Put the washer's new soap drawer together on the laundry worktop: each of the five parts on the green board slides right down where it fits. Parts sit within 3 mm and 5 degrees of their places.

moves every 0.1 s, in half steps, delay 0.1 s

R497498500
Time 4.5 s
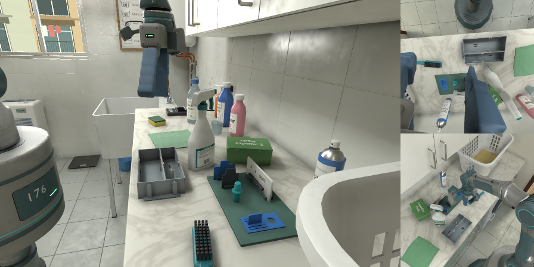C521 R479526391500600500512500599090e393422390

B502497500
B507488500
B515475500
B522463500
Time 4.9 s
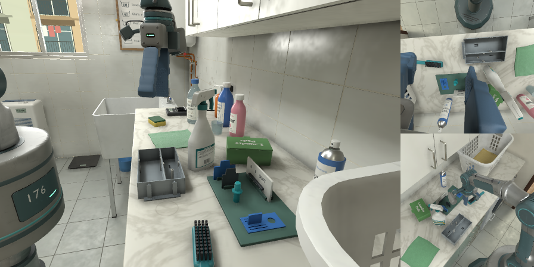C521 R480526389500600500512500599090e394422388

B528455500
B532449500
B534445500
B533445500
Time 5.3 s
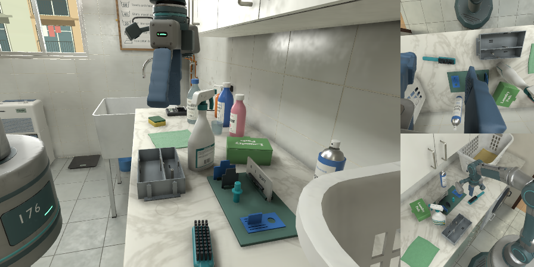C521 R490527368500600500512500599090e402422370

B531449500
B527456500
B521466500
B514478500
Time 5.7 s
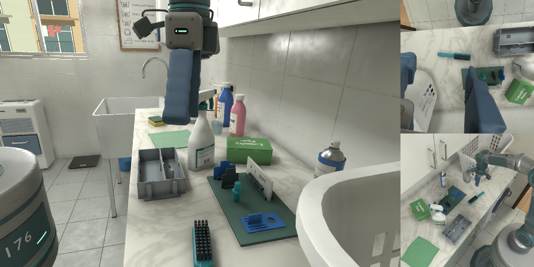C521 R500527346500600501512499599090e412422348

B506490500
hold
hold
hold
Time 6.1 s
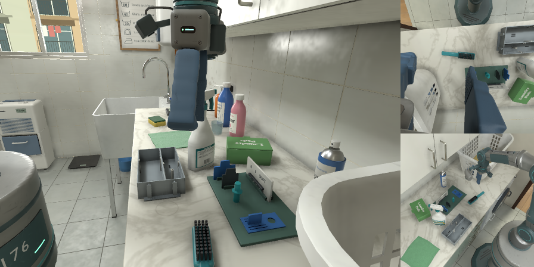C521 R501526342500600500512500599090e414422341

hold
hold
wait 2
R497500500
R497508500e504512499
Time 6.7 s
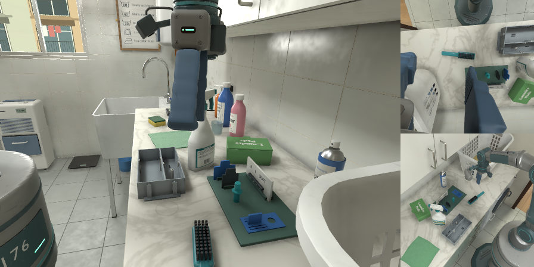C521 R501526342500600500512500599090e414422342

R497520500e504524499
R497532500e504536499
R497540500e506542501
R497550500e507546499
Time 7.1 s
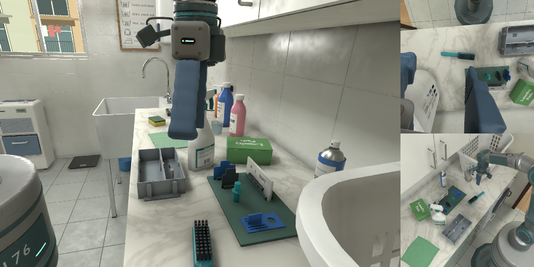C521 R501531342500600500512500599090e415426342

R497552500e507548499
R497546500e506548501
R497540500e503546500
R498538501e503544500
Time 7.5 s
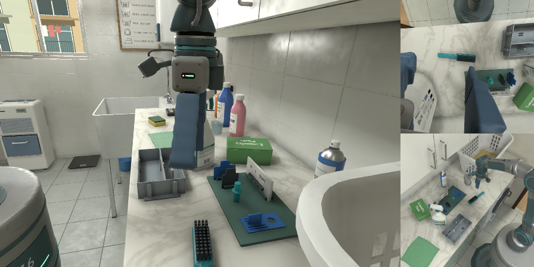C521 R501541342500600500512500599090e415436342

R498542501e506544501
R499540498e504544499
R499540498e504544499
R497538500e503544500
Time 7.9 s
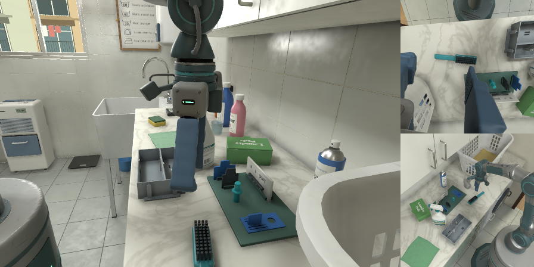C521 R501550342500600500512500599090e415444342

R497540500e503544500
R497542500e504544499
R497538500e503544500
R497540500e503544500
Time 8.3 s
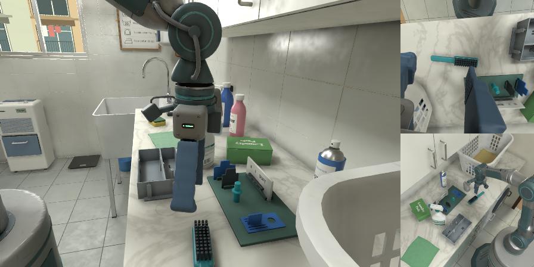C521 R501559342500600500512500599090e415453342

R497538500e503544500
R497540500e504544499
R500540500e504544499
R500540500e504544499
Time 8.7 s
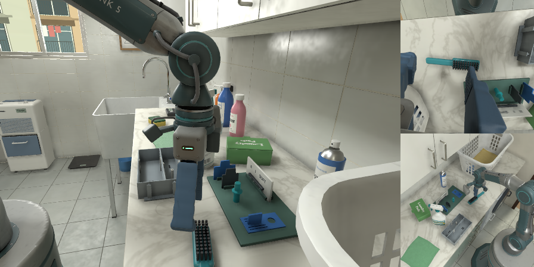C521 R501567342500600500512500599090e415462342

R497536500e503544500
R497528500e497542500
R497518500e500532500
hold
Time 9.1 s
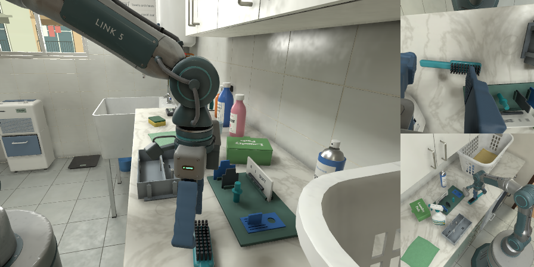C521 R501575342500600500512500599090e415471342

hold
hold
hold
hold
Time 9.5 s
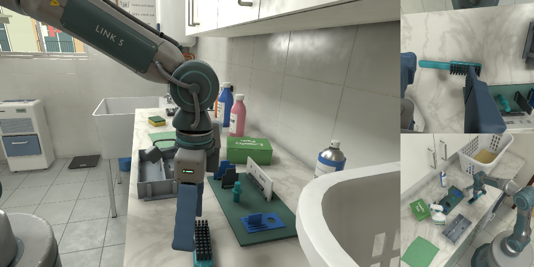C521 R501576342500600500512500599090e415472342

R498500504500494500460
R501498507498486501460
R503496513498474504460
R505494519498462507500
R507494528496448508500
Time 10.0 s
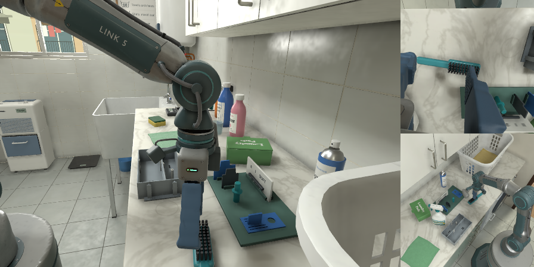C521 R502576344499600500503500600090e416473342

R507494535496436511500
R509492541494422512460
R512492544496412514460
R513492546494408512465
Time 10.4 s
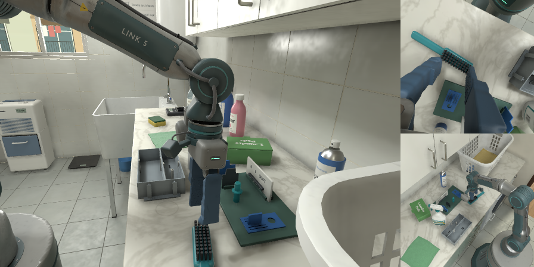C521 R504575351493600494459502591050e421475345

R516492546491408512500
R516490546489408509500
R517490548487406506500
R516490546487406503500
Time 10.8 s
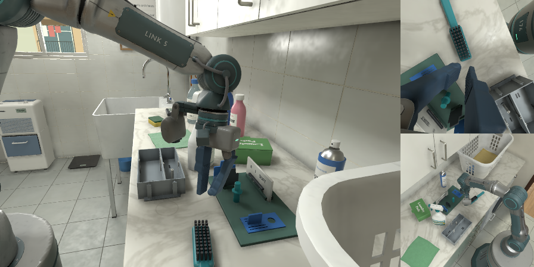C521 R507574360492598483412501547015e425477351

R519490546486406501500
R520490545484408500500
R520490548484408500500
R520492551486406496500
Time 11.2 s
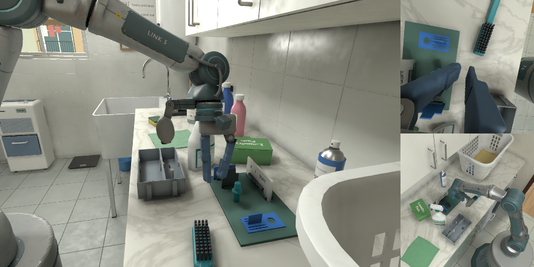C521 R511572370507596472402501481015e423477357

R521492552489406493500
R522492554491406489500
R523494555493406488500
R520494558494408487500
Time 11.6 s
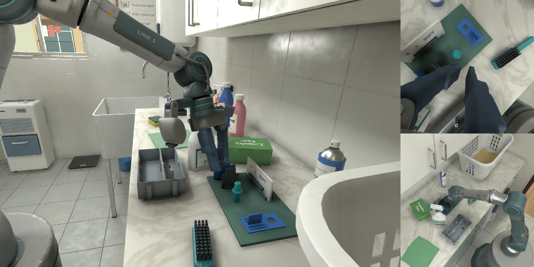C521 R516571381529592475435500424015e418475359

R520494558494410487500
R519496559496418488500
R519500559499430488500
R518500555500448490500
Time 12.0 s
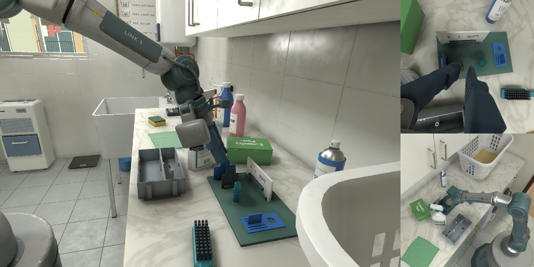C521 R520571393546588496493499400015e413473358

R516502549499464493500
R510502535502478496500
R506500523503486498500
R500496510
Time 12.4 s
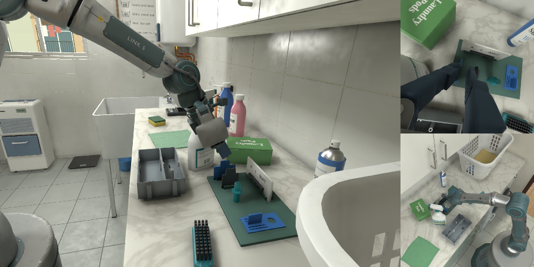C521 R524572404550586509522498402015e415474359

hold
hold
hold
hold
hold
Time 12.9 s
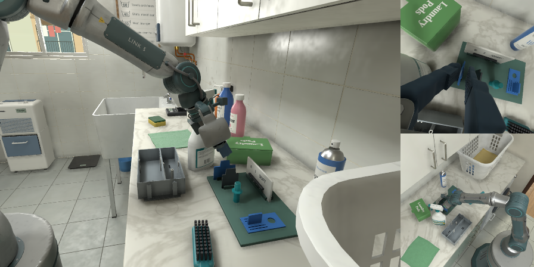C521 R524572405550586511524498403015e415474359

R496494495
hold
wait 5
R501504502
R504512505
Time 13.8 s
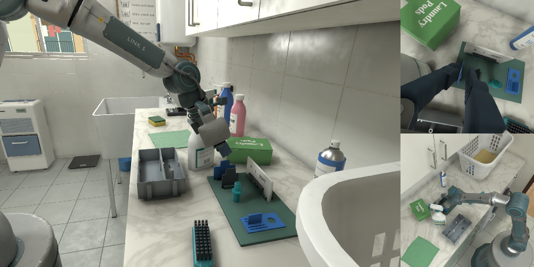C521 R524571405550586511524499403015e415474359

R506526508
R505536506501500502500
R501542504
R498540501
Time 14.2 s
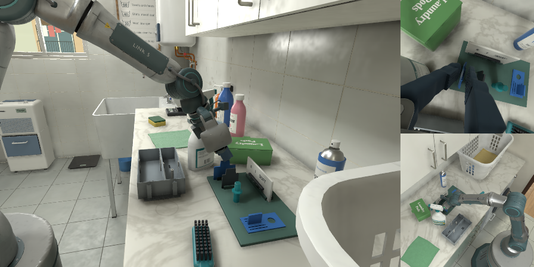C521 R525577407550586511524499403015e419476361

R497530500
R497520500
R497508500
hold
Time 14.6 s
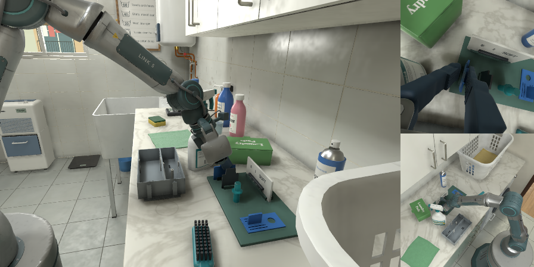C521 R526584407550586512524499403015e422477362

hold
hold
R499498498500500500485
hold
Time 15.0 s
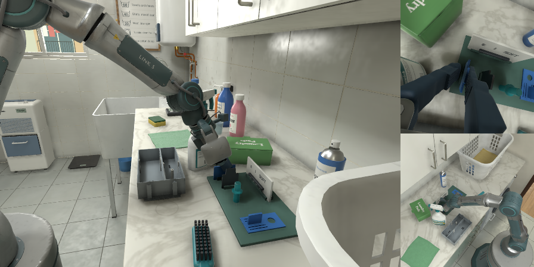C521 R525584407550586512524499403015e422477362

hold
R496496498
hold
hold
